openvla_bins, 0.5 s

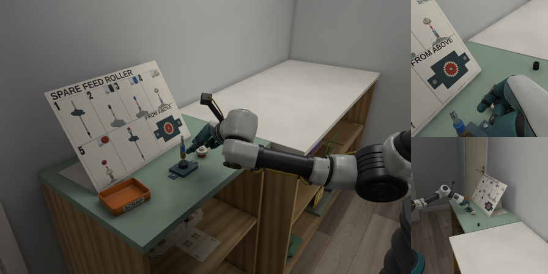R -37 23 901, -69 54 48, 25 -44 86, 28, tips 15 17 124, 15 77 125, 6 44 74, -10 40 66, -21 39 60. Base. Camera 524, -1 -89 -46

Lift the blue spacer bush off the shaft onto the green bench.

109 130 133 128 129 128 74 128 128 128 128 128 128 128 128 128 128 128 128 128 128 128 128 128 128
